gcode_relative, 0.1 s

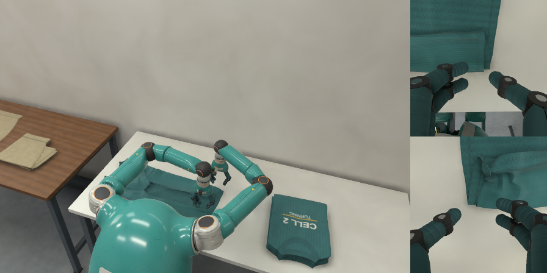R 552 -140 96, 0 0 -100, 7 100 0, 43, tips 0 -31 146, 12 29 147, -12 30 147. L 358 -118 109, 1 0 -100, -7 -100 0, 25, tips 0 22 146, 12 -21 147, -12 -21 146. Base. Camera -655 -458 1319, 76 25 -60, 33 -94 2

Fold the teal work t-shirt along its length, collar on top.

T1 G91 G1 X0.0 Y-0.7 Z-5.2 A0.0 B0.0 C0.0 S45.7
T2 G91 G1 X0.3 Y-2.1 Z-6.4 A-0.2 B0.1 C0.2 S38.8
T2 M100 (thumb) 0.0 1.0 0.0
T2 M100 (index) 0.0 -1.0 0.0
T2 M100 (middle) 0.0 -1.0 0.0
